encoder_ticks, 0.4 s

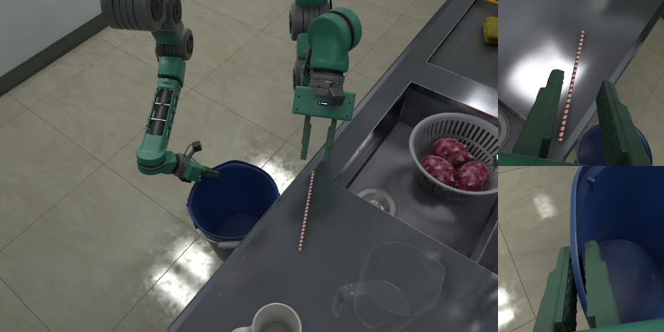R joints 31 -52 18 109 85 -121 75, 161 -142 477, 8 75 -66, 90 23 36, 10. L joints -22 16 31 103 140 133 -56, 520 -14 924, 58 -40 -71, -57 -82 0, 32. Torso joints 44. Camera 931 -283 1575, -56 18 -81, 37 93 -5
2402,1455,2252,3289,3012,669,2897,10,1799,2232,2398,3221,3641,3567,1415,32,44

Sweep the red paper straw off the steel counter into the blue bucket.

2378,1372,2310,3467,3109,590,3094,0,1791,2213,2365,3197,3713,3441,1486,32,40
